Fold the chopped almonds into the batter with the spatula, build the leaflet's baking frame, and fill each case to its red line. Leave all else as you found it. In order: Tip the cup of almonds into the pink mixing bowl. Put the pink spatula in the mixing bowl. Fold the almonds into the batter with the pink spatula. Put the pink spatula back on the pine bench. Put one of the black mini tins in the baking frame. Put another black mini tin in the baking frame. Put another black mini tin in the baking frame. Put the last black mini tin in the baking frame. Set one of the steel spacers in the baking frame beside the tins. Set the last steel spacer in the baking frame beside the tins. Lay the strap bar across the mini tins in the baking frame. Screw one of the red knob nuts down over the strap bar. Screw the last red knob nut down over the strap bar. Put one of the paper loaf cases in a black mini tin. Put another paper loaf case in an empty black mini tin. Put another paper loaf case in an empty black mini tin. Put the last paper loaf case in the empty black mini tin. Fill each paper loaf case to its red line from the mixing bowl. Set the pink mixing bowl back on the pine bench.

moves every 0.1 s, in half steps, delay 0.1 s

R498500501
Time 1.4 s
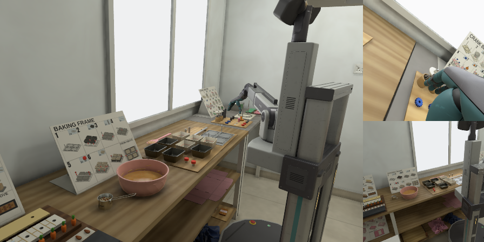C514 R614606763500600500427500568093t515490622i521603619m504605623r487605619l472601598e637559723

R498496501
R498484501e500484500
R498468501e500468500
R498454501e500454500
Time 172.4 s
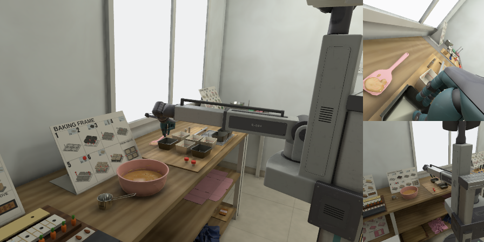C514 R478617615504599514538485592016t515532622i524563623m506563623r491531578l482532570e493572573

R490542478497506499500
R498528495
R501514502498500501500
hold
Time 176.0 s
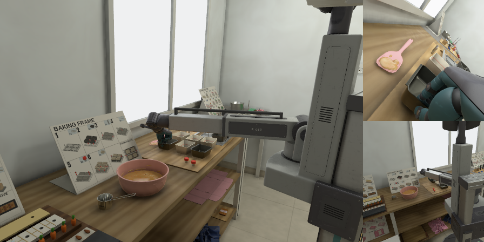C514 R475628608506599512543486589000t515541622i524554621m507553623r492530574l483531565e488580568

R508412507r500499496l501499496
R529424531502500499500r500499496l500499496
R554450557504500498500
R571476573505500498500r500499496
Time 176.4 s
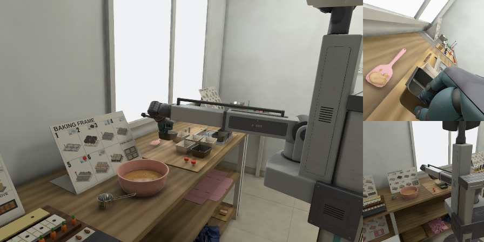C514 R478613611506599514543485589000t515541622i524554621m507553623r492529570l484530560e490569570

R576492580505500498500r500499496l500501499
R577498582505500498500
R579500583507500497500
R579500583507500497500r500500497l500501499
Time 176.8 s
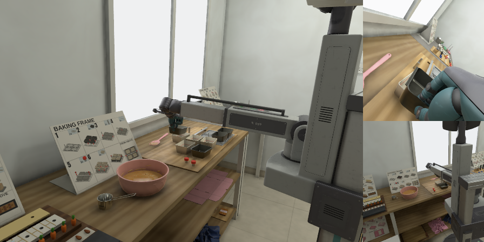C514 R496610629507598517542481589000t515541622i524554621m507553623r492528566l483530558e508568586

R579500583505500498500
R579500583505500498500
R579500583507500497500
R579500581507502497500
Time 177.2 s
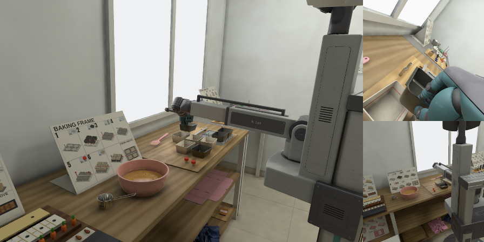C514 R511610645509597521542478588000t515541622i524554621m507553623r492528565l483531556e519569595

R579500581507502497500
R579500581507500497500
R579500583507500497500
R578498583505500498500
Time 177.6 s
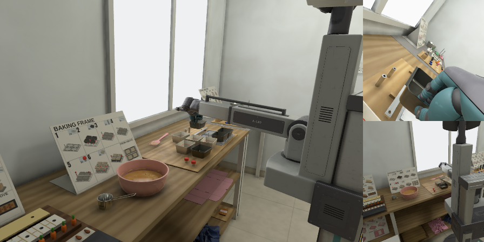C514 R528610662511596525542473587000t515541622i524554621m507553623r492528565l483531556e533570608

R577498582505500498500
R579500581507500497500
R576504580507500497500
R564522568505500498500
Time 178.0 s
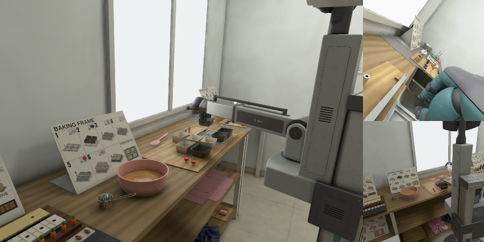C514 R545610680513595529541469586000t515541622i524554621m507553623r492528565l483531556e547572622

R547542551504500498500
R526556528504500498500
R507558510
R498548501
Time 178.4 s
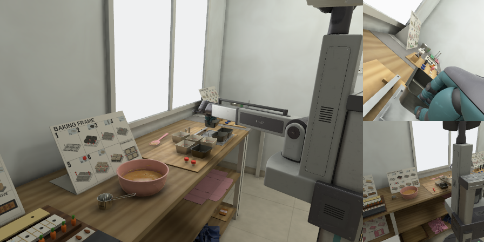C514 R555618691514594531541466585000t515541622i524554621m507553623r492528565l483531556e555579631

R499532498
R499514498
hold
hold
